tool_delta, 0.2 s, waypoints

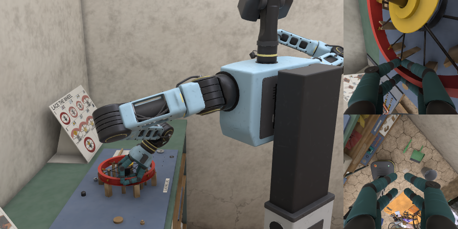R 401 350 1558, 0 100 0, 80 0 59, 13, tips 19 -14 131, 19 15 131, -19 15 131, -19 -14 131. L -182 598 1155, -62 75 -23, 74 66 16, 0, tips 18 7 129, 19 -8 130, -19 -5 129, -19 5 129. Base. Camera 683, -1 30 95, 100 2 0

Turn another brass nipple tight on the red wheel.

R500500500500500500500t500501500i500500500m500499500 L500498499484499509501t500486493i500522487m500520488r500480488 B500500500
